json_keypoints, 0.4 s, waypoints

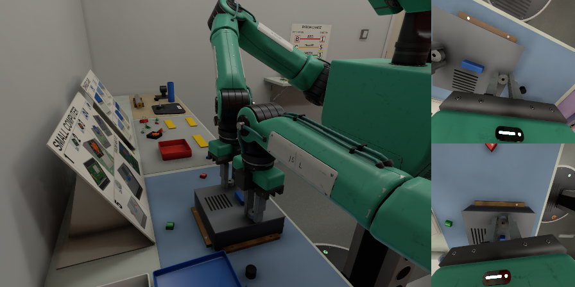R 495 -73 68, 0 0 -100, -98 -20 -1, 23. L 497 62 69, 0 1 -100, -20 98 1, 22. Base. Camera 735 456 430, -32 -86 -40, -94 34 1
{"right": {"points": [494.9, -74.0, 187.5, 516.6, -69.1, 67.6, 474.4, -77.7, 67.4]}, "left": {"points": [496.8, 61.7, 188.7, 492.6, 82.9, 68.8, 501.0, 41.8, 68.6]}, "base": [0.0, 0.0, 0.000]}

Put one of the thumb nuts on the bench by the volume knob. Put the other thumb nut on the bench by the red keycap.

{"right": {"points": [495.4, -74.4, 187.6, 500.0, -64.9, 67.6, 490.1, -82.4, 67.5]}, "left": {"points": [498.5, 62.3, 187.9, 489.0, 67.5, 68.0, 506.6, 57.6, 67.9]}, "base": [0.0, -0.1, 0.000]}
